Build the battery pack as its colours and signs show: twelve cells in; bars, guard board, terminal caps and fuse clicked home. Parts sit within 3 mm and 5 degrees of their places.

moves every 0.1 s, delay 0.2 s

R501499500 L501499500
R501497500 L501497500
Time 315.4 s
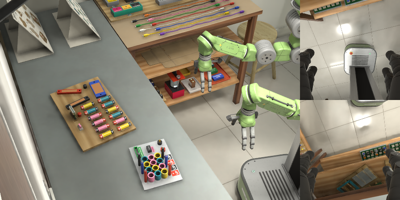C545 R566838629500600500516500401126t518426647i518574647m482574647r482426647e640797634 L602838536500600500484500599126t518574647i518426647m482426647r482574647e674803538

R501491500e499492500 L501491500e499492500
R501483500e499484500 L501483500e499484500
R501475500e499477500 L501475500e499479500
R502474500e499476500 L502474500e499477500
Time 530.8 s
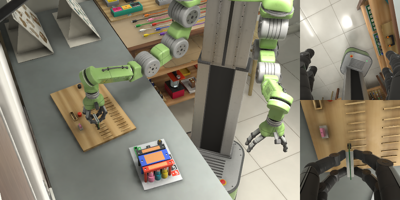C545 R440832553499600500591501542007t518488645i518511646m482512645r482489646e499789601 L617817502500600500400500500126t518574647i518426647m482426647r482574647e627780574

R551502464500504499500
R549505466500503499500
R546505468499503499500
R544506470499503499500
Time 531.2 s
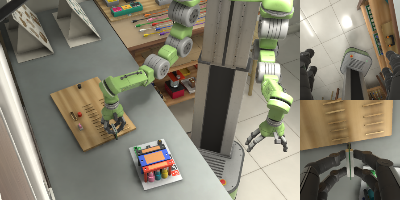C545 R462833538499600501593500537007t518488645i518511646m482512645r482489646e509789596 L618817502500600500400500500126t518574647i518426647m482426647r482574647e627780574

R541505473500503500500
R531504480500502500500
R520502487
R509501494499501499500
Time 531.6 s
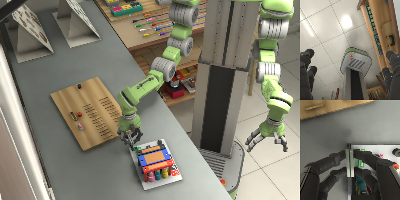C545 R480835525499600501594500533007t518488645i518511646m482512645r482489646e515788592 L618817502500600500400500500126t518574647i518426647m482426647r482574647e627780574

hold
R500499501
hold
hold
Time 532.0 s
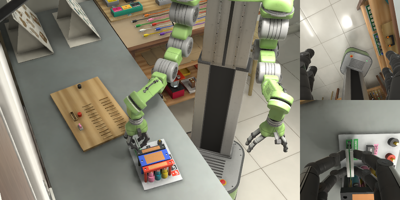C545 R483836522500600500595500531007t518488645i518511646m482512645r482489646e516788591 L618817502500600500400500500126t518574647i518426647m482426647r482574647e627780574

hold
R500499501
R499499501
hold
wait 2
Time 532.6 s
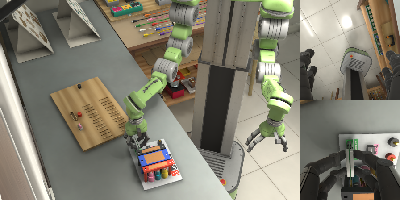C545 R483836522500600500595500532007t518488645i518511646m482512645r482489646e516788591 L618817502500600500400500500126t518574647i518426647m482426647r482574647e627780574

R501501502500501500500
R501503502
R500505502500502500500
R500507502500502499500
R500508502
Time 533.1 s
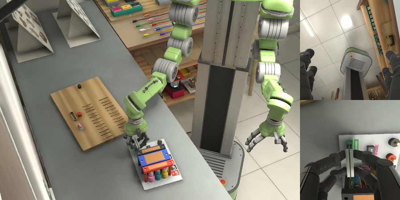C545 R483837523500600500595500531007t518488645i518511646m482512645r482489646e516789591 L618817502500600500400500500126t518574647i518426647m482426647r482574647e627780574

R500508501
R500506501
R501504501
R501502501
